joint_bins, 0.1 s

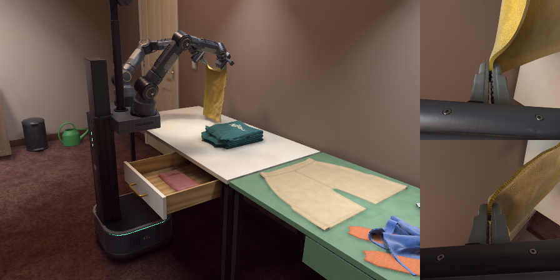R joints -6 36 -2 67 26 39 59, 697 -110 1215, 60 54 -59, -70 0 -71, 3. L joints 14 47 60 70 -87 63 -43, 697 130 1215, 72 0 -70, -70 0 -72, 3. Torso joints 590. Base. Camera -693 -1946 1491, 54 77 -33, 82 -57 2

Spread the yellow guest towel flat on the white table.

131 127 131 137 131 122 123 0 132 129 130 136 124 127 134 0 129 128 128 128
